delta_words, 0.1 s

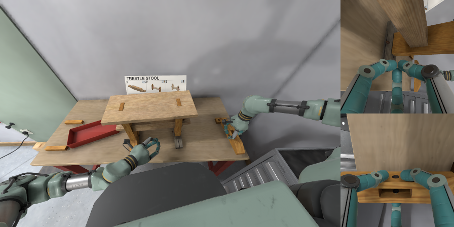R 359 587 360, -7 100 -5, 43 7 90, 39, tips 0 -25 144, 18 5 144, -35 17 147. L -75 541 283, 54 37 75, 0 -90 45, 3, tips 0 10 147, 8 -5 147, -9 -5 146. Base. Camera 668, 0 75 67, 100 0 0

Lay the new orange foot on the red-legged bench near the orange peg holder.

R right 1 down 37 near 1 tipaway 0 close 15t500507498i488502496m521487493 L right 0 open 1t500500500i500500500m500500500 B500500500
